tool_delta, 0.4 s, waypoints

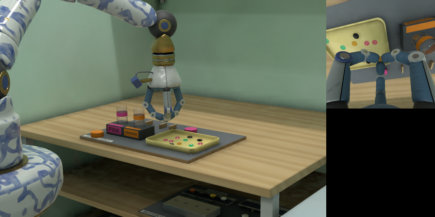R -3 343 1396, 0 100 1, -14 -1 99, 7, tips 0 -11 132, 9 5 132, -11 6 132. Base. Camera 406, -1 22 98, 100 3 0

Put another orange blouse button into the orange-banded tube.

R558550472501501502493t500504497i493497495m507496495 B500500500
